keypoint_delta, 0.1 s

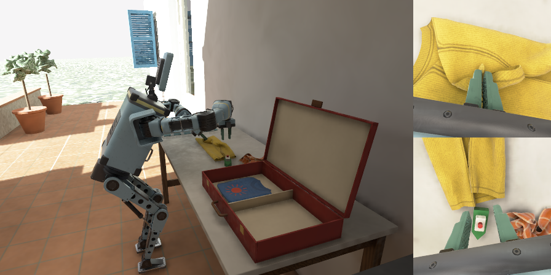R 110 537 1627, 1 100 -1, 95 0 31, 36. L -29 639 1931, 64 74 20, 31 -1 -95, 4. Base. Camera 1480, -1 31 95, 100 3 0

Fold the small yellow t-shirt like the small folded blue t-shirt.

R506528487500501501500501501 L500500500501500496499500504 B500500500
